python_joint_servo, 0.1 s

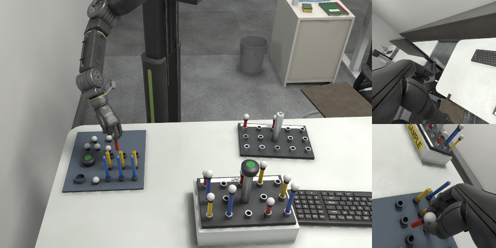R joints -58 11 58 92 86 -44 -54, 30 -571 112, 0 0 -100, 91 -41 -1, 14, tips 12 26 104, 20 53 105, 4 52 105, -9 36 47, -19 35 43. L joints 124 3 -99 70 90 -81 67, 564 -68 613, 0 0 -100, -100 0 0, 81, tips 13 10 103, 18 -89 104, 3 -90 105, -11 -90 102, -24 -88 86. Torso joints 862. Base. Camera 677 -1301 957, -35 68 -64, 89 46 1
right.servo_j([-1.009, 0.196, 1.017, 1.614, 1.508, -0.767, -0.949])
right.gripper.move(0.014)
right.move_thumb(0.012, 0.026, 0.104)
right.move_index(0.020, 0.053, 0.105)
right.move_middle(0.004, 0.052, 0.105)
right.move_ring(-0.009, 0.036, 0.047)
right.move_little(-0.019, 0.035, 0.043)
left.servo_j([2.167, 0.060, -1.721, 1.223, 1.578, -1.412, 1.166])
left.gripper.move(0.081)
left.move_thumb(0.013, 0.010, 0.103)
left.move_index(0.018, -0.089, 0.104)
left.move_middle(0.003, -0.090, 0.105)
left.move_ring(-0.011, -0.090, 0.102)
left.move_little(-0.024, -0.088, 0.086)
torso.move(0.862)
base.move(0.000, 0.000, 0.000)

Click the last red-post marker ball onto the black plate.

right.servo_j([-0.997, 0.188, 0.925, 1.806, 1.268, -0.726, -0.668])
right.gripper.move(0.000)
right.move_thumb(0.013, 0.040, 0.100)
right.move_index(0.019, 0.046, 0.103)
right.move_middle(0.004, 0.046, 0.102)
right.move_little(-0.018, 0.036, 0.043)
